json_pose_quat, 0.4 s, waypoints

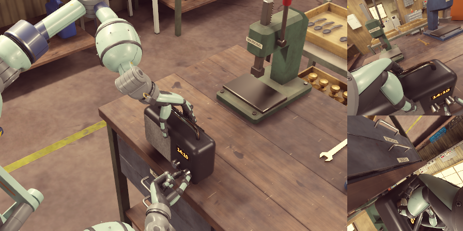R 563 283 874, 43 87 23, -80 49 -35, 10, tips 17 30 124, 18 64 125, 6 45 63, -10 43 55. L 511 386 960, 23 -11 -97, -54 -84 -3, 83, tips 16 -2 124, 21 -104 125, 4 -97 125, -13 -97 122. Camera 806 -470 1775, -26 72 -65, 94 34 0
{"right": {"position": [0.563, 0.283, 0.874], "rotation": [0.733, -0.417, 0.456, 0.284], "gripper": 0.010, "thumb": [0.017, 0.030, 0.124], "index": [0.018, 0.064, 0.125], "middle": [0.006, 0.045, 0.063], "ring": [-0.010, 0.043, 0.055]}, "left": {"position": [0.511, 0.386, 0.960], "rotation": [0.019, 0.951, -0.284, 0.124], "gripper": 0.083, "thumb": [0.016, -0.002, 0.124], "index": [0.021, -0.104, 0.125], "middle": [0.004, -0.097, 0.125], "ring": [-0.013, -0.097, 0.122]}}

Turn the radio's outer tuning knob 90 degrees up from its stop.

{"right": {"position": [0.558, 0.279, 0.875], "rotation": [0.735, -0.424, 0.451, 0.278], "gripper": 0.013, "thumb": [0.016, 0.028, 0.124], "index": [0.016, 0.067, 0.125], "middle": [0.006, 0.045, 0.062], "ring": [-0.010, 0.042, 0.056]}, "left": {"position": [0.509, 0.386, 0.957], "rotation": [0.018, 0.952, -0.281, 0.123], "gripper": 0.068, "thumb": [0.017, -0.040, 0.120], "index": [0.020, -0.089, 0.128], "middle": [0.005, -0.082, 0.124], "ring": [-0.013, -0.090, 0.123]}}
